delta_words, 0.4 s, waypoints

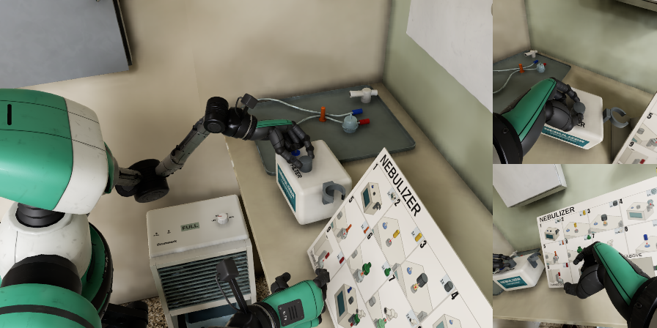R 52 724 558, 13 52 84, 98 -20 -4, 28, tips 15 17 125, 15 76 125, 6 44 74, -10 40 66, -21 39 60. L 80 726 888, 57 66 -50, -66 1 -75, 11, tips 15 -29 124, 21 -66 125, 7 -43 67, -10 -40 60, -21 -40 54. Base. Camera 867, -4 64 77, 100 7 0

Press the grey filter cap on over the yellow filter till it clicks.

R near 1 close 1t500500500i500500500m500500500r500500500l501500500 L right 1 up 4 near 1 tipright 1 close 11t504477493i498524491m500499497r500499498l500499497 B500500500
